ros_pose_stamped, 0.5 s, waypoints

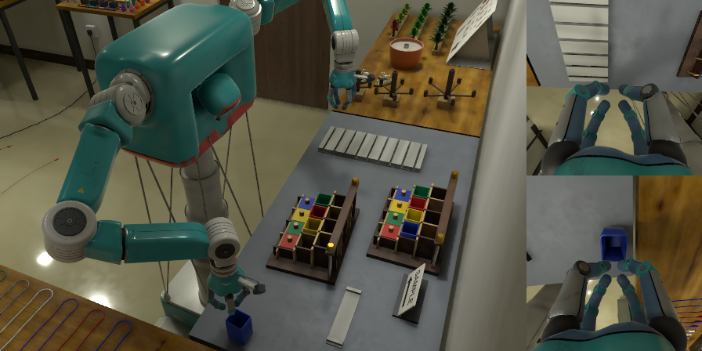R 346 -395 114, -1 -2 -100, -75 -67 2, 17, tips 0 -15 123, 15 0 123, 0 15 123, -15 0 123. L 326 370 228, -1 0 -100, 78 -63 -1, 23, tips 0 18 123, 18 0 123, 0 -18 123, -18 0 123. Base. Camera 784 -948 1045, -39 67 -62, 88 47 -5
right_pose: {position: {x: 0.3464, y: -0.3946, z: 0.1139}, orientation: {x: 0.913, y: -0.408, z: -0.002, w: 0.009}}
right_gripper: {position: 0.0168}
right_thumb: {thumb_x: 0.0000, thumb_y: -0.0152, thumb_z: 0.1232}
right_index: {index_x: 0.0152, index_y: 0.0000, index_z: 0.1233}
right_middle: {middle_x: 0.0000, middle_y: 0.0150, middle_z: 0.1231}
right_ring: {ring_x: -0.0150, ring_y: 0.0000, ring_z: 0.1231}
left_pose: {position: {x: 0.3261, y: 0.3704, z: 0.2275}, orientation: {x: -0.903, y: -0.429, z: 0.003, w: 0.003}}
left_gripper: {position: 0.0226}
left_thumb: {thumb_x: 0.0000, thumb_y: 0.0180, thumb_z: 0.1228}
left_index: {index_x: 0.0180, index_y: 0.0000, index_z: 0.1230}
left_middle: {middle_x: 0.0000, middle_y: -0.0181, middle_z: 0.1228}
left_ring: {ring_x: -0.0179, ring_y: 0.0000, ring_z: 0.1230}
base: {forward: 0.0000, left: 0.0000, turn_left: 0.000}

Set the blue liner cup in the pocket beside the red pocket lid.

right_pose: {position: {x: 0.3470, y: -0.3948, z: 0.1132}, orientation: {x: 0.915, y: -0.402, z: -0.002, w: 0.009}}
right_gripper: {position: 0.0171}
right_thumb: {thumb_x: 0.0000, thumb_y: -0.0153, thumb_z: 0.1232}
right_index: {index_x: 0.0155, index_y: 0.0000, index_z: 0.1234}
right_middle: {middle_x: 0.0000, middle_y: 0.0153, middle_z: 0.1233}
right_ring: {ring_x: -0.0149, ring_y: 0.0000, ring_z: 0.1229}
left_pose: {position: {x: 0.3260, y: 0.3793, z: 0.2294}, orientation: {x: -0.903, y: -0.429, z: 0.003, w: 0.003}}
left_gripper: {position: 0.0227}
left_thumb: {thumb_x: 0.0000, thumb_y: 0.0180, thumb_z: 0.1226}
left_index: {index_x: 0.0183, index_y: 0.0000, index_z: 0.1229}
left_middle: {middle_x: 0.0000, middle_y: -0.0179, middle_z: 0.1228}
left_ring: {ring_x: -0.0183, ring_y: 0.0000, ring_z: 0.1228}
base: {forward: -0.0001, left: 0.0000, turn_left: 0.000}
